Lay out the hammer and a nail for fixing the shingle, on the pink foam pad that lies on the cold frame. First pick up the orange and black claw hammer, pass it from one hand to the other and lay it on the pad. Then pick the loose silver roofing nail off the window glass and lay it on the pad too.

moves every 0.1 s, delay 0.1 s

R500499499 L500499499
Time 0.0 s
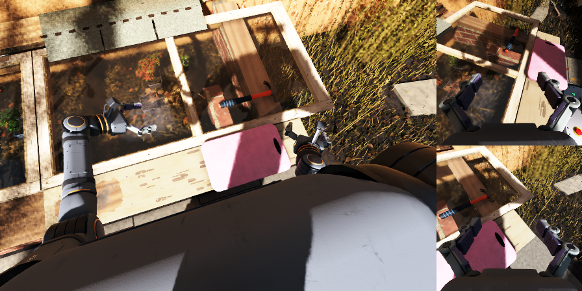C566 R582664337531550581594499465106e601599228 L437662351571549551559500419106e426620248

R499498503500501501500 L501497500
R498495509499502502492 L502494501500502501494
R495491521498505506500 L506488503501504501500
R492486535496509509487 L509480505501506502485
R489481550495513513500 L514470508501509503500
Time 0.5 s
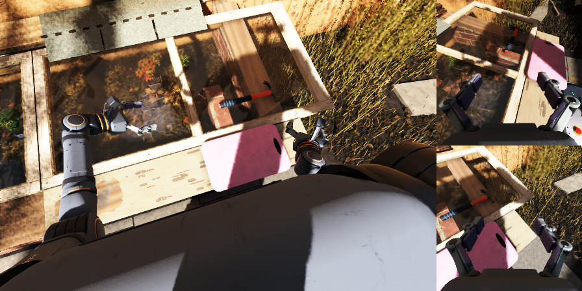C566 R581663339532551580593501463098e601601230 L438660352571549550557500418106e426619249

R486477562493516517487 L518461511501512504482
R484474569493517519500 L522454513502514505500
R482471573492518520487 L524449514502516505488
R481470573492518520500 L525446514502517505500
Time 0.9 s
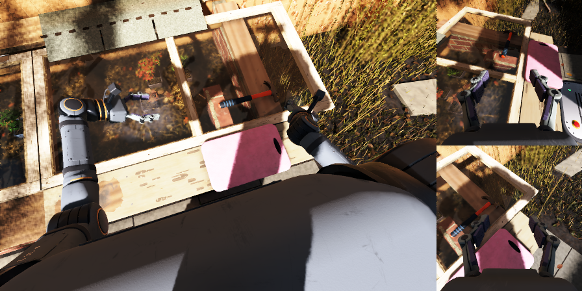C566 R578657358535561571584513447081e597610247 L443650355574552542548503412082e428618254

R481469574492518520487 L525444515502517505487
R481470574492518520500 L525444515502517505500
R481470574493518520488 L525444515502517506487
R481470574493519520500 L525446514502517506500
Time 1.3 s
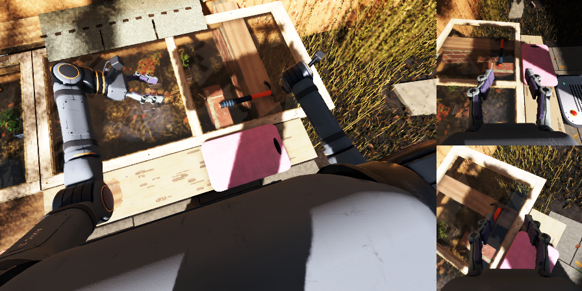C566 R573649379534573559569523432063e582617274 L450635359577555531533507406065e431612266

R481469574493519520490 L524447513502516505492
R482470569493518519500 L522452512502515504500
R483472563494516517497 L518459510502513504500
R486477549496513514500 L514469507501510503500
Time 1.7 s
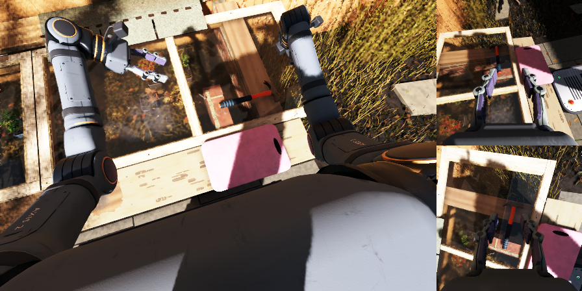C566 R567640406526586544544530415048e566607303 L459616364578560517512511401051e435601278

R489483534498509510500 L510478504501507502500
R494489519499506506500 L506486501
R497494509
hold
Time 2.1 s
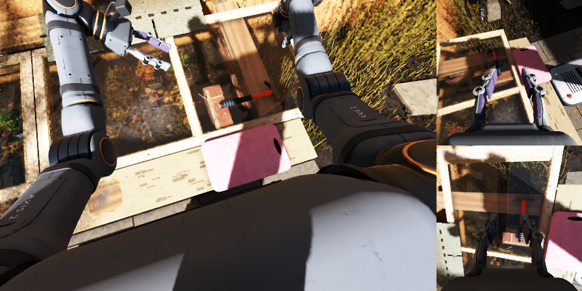C566 R563634420518591536529530409046e558591318 L463607366578562510502513401051e437594284

hold
hold
hold
hold
hold
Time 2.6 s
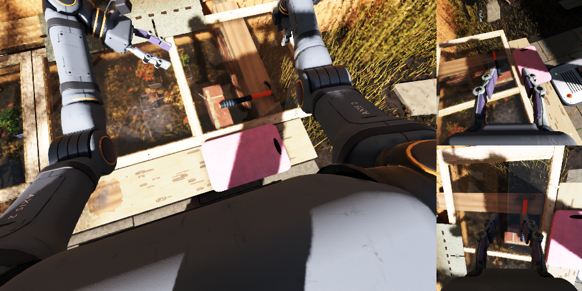C566 R563633421518591536528531409046e557589319 L463607367578562510502513401051e437594284

R501497497 L499498498
hold
hold
L499499498
L499499498
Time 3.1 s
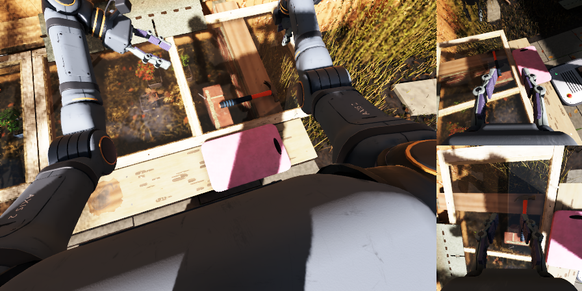C566 R564633421518591536528531409046e557590319 L463607366578562510502513401051e437594284

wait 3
R499501498 L500501498
R499505498e498505501 L500506498e499504502
R499511498e498511501 L500511499e499510502
R500516498e499518501 L499517499e499516502
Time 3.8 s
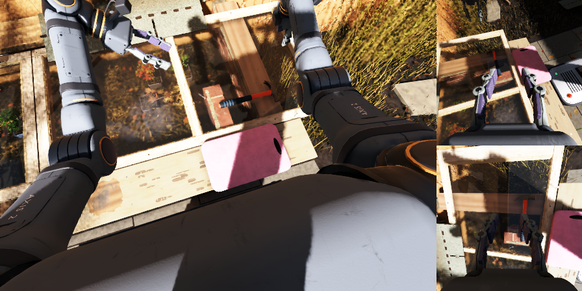C566 R563633421518591536528531409046e557590319 L463607366578562510502513401051e437594284

R500521499e499522501 L499521499e499521502
R500526499e499525501 L499526499e499525501
R500531499e498527501 L500531498e500528500
R500533498e498528501 L500535498e500529500
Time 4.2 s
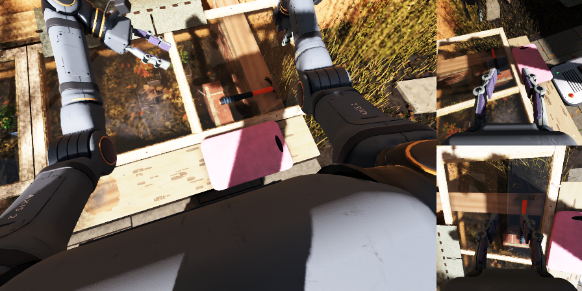C567 R561631420518591537528531409046e556587318 L461604365578562510503513401051e435591283

R499531498e498528501 L500533498e500528500
R499529498e498527501 L500530499e499527501
R499527499e498527501 L499527499e499526502
R500528499e498527501 L499528499e499527501
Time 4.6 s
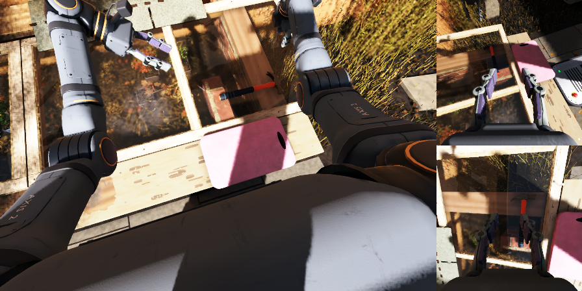C566 R561632421518591537528531409046e555586318 L461605365578562510503513401051e435590283

R500528499e499528501 L499529499e499527501
R500527498e499528501 L500528498e500527501
R500527498e499527501 L500528498e500527501
R500526498e499526501 L500526498e500526501
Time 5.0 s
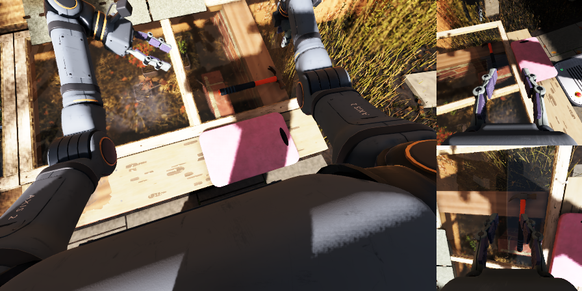C566 R561631420518591537529531410046e557585317 L462604363578562511504513401051e437589281

R500525499e498526501 L500526499e499525501
R500526499e498526501 L500526499e499526502
R499527499e498527501 L500528499e499527501
R499528499e498528501 L499529499e499527501
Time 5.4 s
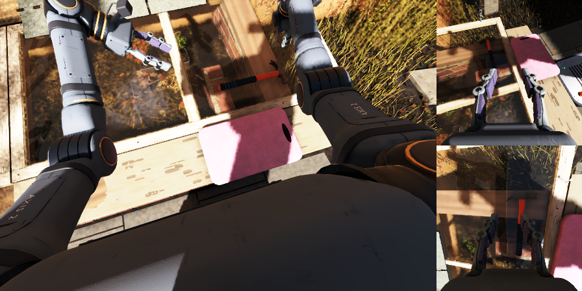C565 R559628424518591537529531409046e554583322 L460602368578562510503513401051e434587286

R499528499e498528501 L499529499e499528501
R500528499e499528501 L499528499e499528501
R500529498e499529501 L500529498e500528501
R500528498e499528501 L500528498e500528501
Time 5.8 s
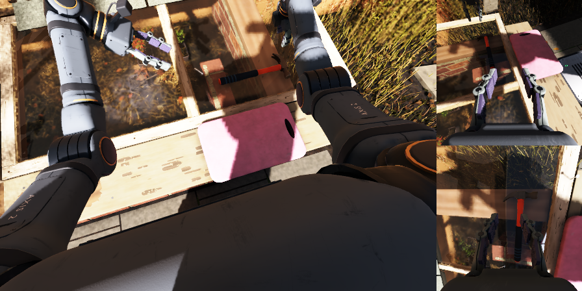C566 R561632420518591537529531409046e556586318 L462606365578562510503513401051e436591283

R500528498e499528501 L500529498e500527501
R500526499e499527501 L500526499e499526501
R500526499e499527501 L500527499e499526501
R500526499e499527501 L500526499e499526501
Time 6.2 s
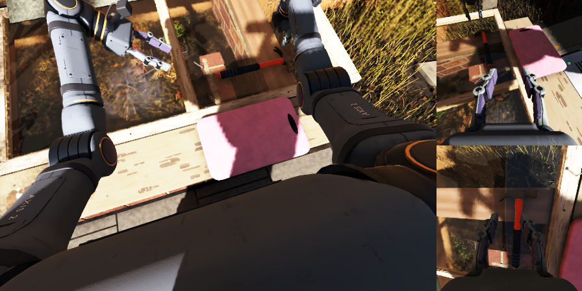C566 R562634419518591537529531409046e557589317 L463608364578562511503513401051e437593281

R499527499e498527501 L499528499e499527501
R499526499e498527501 L499527499e499527501
R499523499e499527501 L499524499e499526502
R500518499e499524501 L500519499e499523502
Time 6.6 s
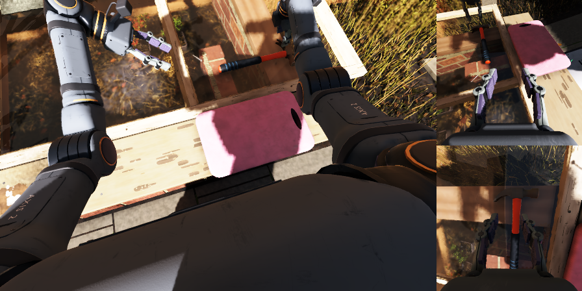C567 R562633418518591536528531409046e556587316 L462606363578562510502513401051e435591281

R500512499e499517501 L500513499e500516502
R500507499
hold
hold
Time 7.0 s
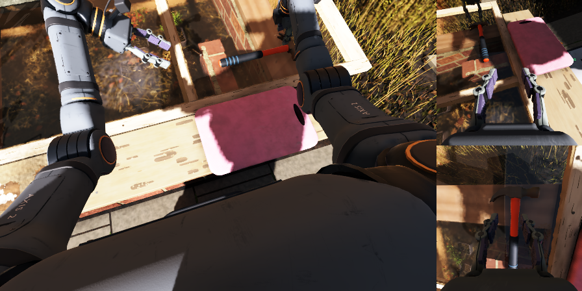C566 R562626422518591537528531409046e557583320 L462600366578562510503513401051e436587284

hold
R499504499
R499510499
R498521499
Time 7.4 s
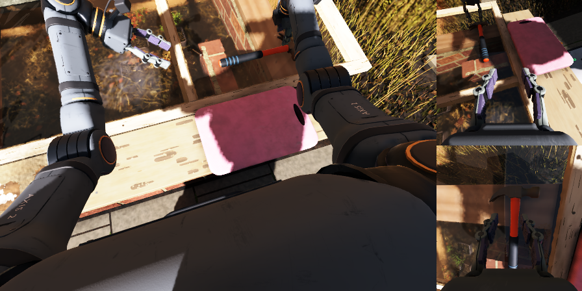C566 R562627422518591537528531409046e556583320 L462600366578562510503513401051e436587285

R498530499501500500497
R498534500
R498533501
R498526501
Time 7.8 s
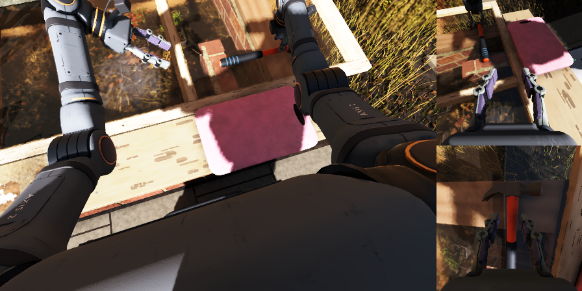C566 R561635422518591537528531409043e555584319 L462600366578562510503513401051e436587285

R498519500
R499511500
hold
hold
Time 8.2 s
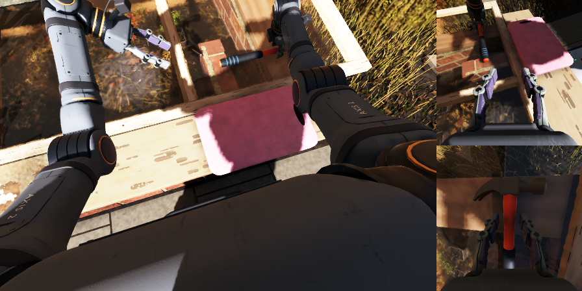C566 R561643423518591537528531409043e554583320 L462600366578562510503513401051e436587284

R500499498500500500492
R500499498
hold
hold
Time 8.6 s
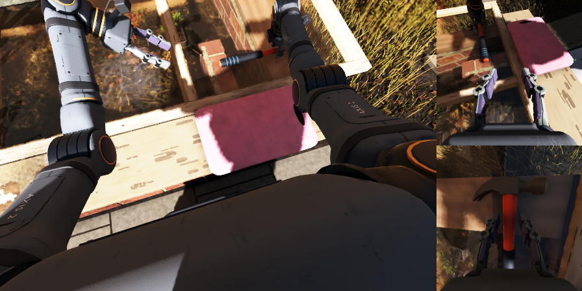C566 R561644423518591537528531409036e554583320 L462600366578562510503513401051e436587285

R500498499501500500465
hold
hold
R500498499500500500500
